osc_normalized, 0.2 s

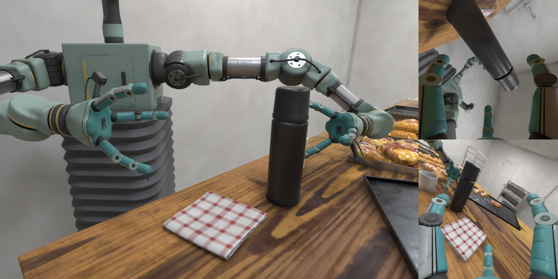R 467 227 204, 8 100 -3, 100 -8 0, 142, tips 0 -82 147, 71 41 147, -71 41 147. L 306 588 147, 49 -87 0, 87 49 7, 142, tips 0 82 147, 71 -41 147, -71 -41 147. Camera 930 357 322, -95 -4 -30, -4 100 0

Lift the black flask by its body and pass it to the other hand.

[0.008, 0.013, -0.004, 0.014, -0.011, -0.044, -1.00, 0.000, 0.000, 0.000, 0.000, 0.000, 0.000, 0.000, 0.000, 0.000, -0.013, -0.008, -0.020, -0.024, 0.034, 0.016, -1.00, 0.000, 0.000, 0.000, 0.000, 0.000, 0.000, 0.000, 0.000, 0.000]
